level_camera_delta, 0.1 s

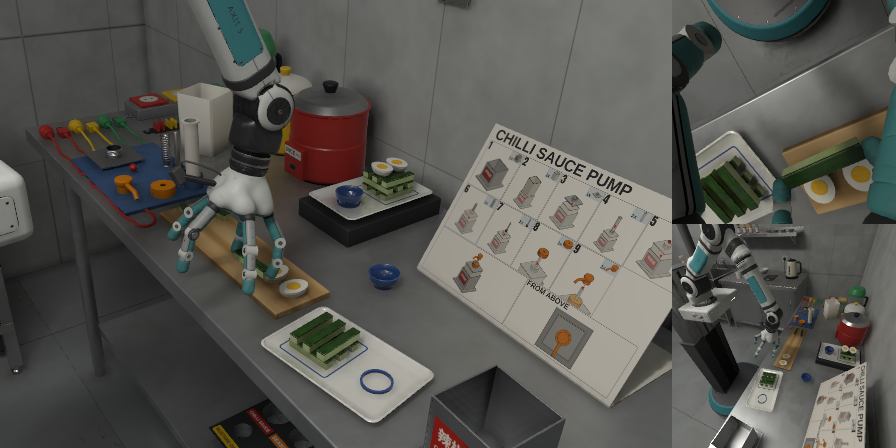R -144 563 883, -22 95 -21, 68 31 67, 136, tips 0 -77 148, 97 -32 140, 46 60 147, -46 59 147, -97 -32 141. Camera 672, 3 48 87, 100 -5 0

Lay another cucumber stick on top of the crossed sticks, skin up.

R535501452499498499497t500500500i500500500m497499500r503499500l500500500
